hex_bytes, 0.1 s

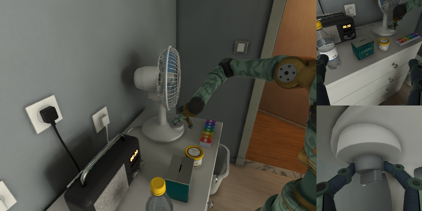R 66 472 695, -38 77 52, -81 0 -59, 25, tips 0 -18 96, 0 18 97. L 253 275 170, -58 24 78, 81 9 58, 83, tips 0 50 96, 0 -49 97. Camera 521, -2 48 88, 100 5 0

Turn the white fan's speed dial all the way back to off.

80080080079A800784E1D800800800800800800800800800800800800000800800800800800800
